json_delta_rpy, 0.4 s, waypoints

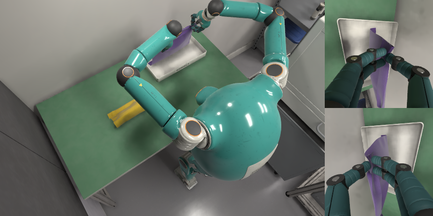R 532 -220 222, 44 0 -90, -90 1 -44, 0, tips 0 -23 144, 12 -6 144, -12 -6 144. L 531 16 219, 43 -1 -90, 90 0 43, 0, tips 0 21 144, 12 6 144, -12 7 144. Base. Camera -165 515 1201, 36 -27 -89, -57 -82 2

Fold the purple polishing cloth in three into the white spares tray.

{"right": {"position": {"x": -50.0, "y": 0.6, "z": -39.8}, "rotation": {"roll": 0.1, "pitch": 6.9, "yaw": 0.1}, "thumb": {"thumb_x": 0.0, "thumb_y": 6.0, "thumb_z": -1.9}, "index": {"index_x": 0.0, "index_y": -1.9, "index_z": -1.1}, "middle": {"middle_x": 0.0, "middle_y": -2.1, "middle_z": -1.0}}, "left": {"position": {"x": -51.2, "y": 0.2, "z": -39.0}, "rotation": {"roll": 0.1, "pitch": 6.4, "yaw": 0.0}, "thumb": {"thumb_x": 0.0, "thumb_y": -3.3, "thumb_z": -1.1}, "index": {"index_x": 0.0, "index_y": 2.7, "index_z": -0.6}, "middle": {"middle_x": 0.0, "middle_y": 1.8, "middle_z": -0.9}}, "base": {"forward": 0.0, "left": 0.1, "turn_left": 0.0}}
